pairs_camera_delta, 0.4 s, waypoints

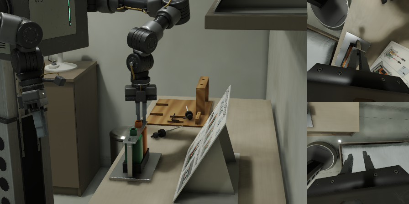R -313 85 1421, 19 98 7, 3 6 -100, 30. L -43 59 1814, 1 96 29, 100 -3 4, 9. Camera 733, -1 -96 -29

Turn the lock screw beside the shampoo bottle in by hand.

R: position x=+0 y=+0 z=+0 | L: position x=+0 y=+0 z=+0 rotation rx=+0.6 ry=+43.0 rz=+13.0 grip=-9
